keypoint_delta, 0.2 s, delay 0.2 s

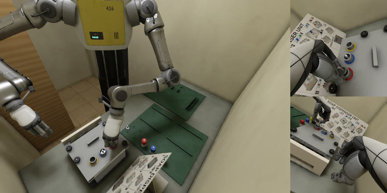R -426 567 355, 22 98 -1, 74 -17 -65, 33, tips 15 26 134, 25 76 135, 6 75 135, -11 43 71. L -122 593 325, 0 100 -1, 15 1 99, 0, tips 18 -42 122, 19 -60 123, 7 -48 68, -11 -46 60. Base. Camera 752, 4 67 74, 100 -6 0

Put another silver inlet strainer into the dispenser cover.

R500500500500500500500500500t500500500i500500500r500501500 L503506505497500490497498490t501493497i502506497m500500500r500500500 B500500500
